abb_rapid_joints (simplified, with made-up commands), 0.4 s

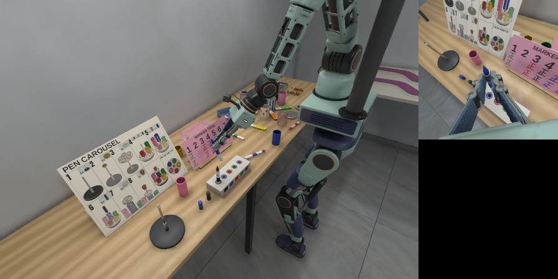R joints -82 30 -17 131 22 -19 1, 292 458 971, 44 46 -77, 72 -69 0, 13. Torso joints 431. Base. Camera -157 963 1491, 56 -57 -60, -75 -65 -8
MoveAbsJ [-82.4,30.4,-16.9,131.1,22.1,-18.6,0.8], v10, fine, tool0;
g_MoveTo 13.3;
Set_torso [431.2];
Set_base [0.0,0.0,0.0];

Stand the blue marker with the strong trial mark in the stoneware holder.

MoveAbsJ [-84.1,37.1,-13.9,130.3,24.4,-24.1,3.4], v150, fine, tool0;
g_MoveTo 0.4;
Set_base [0.1,0.0,0.0];
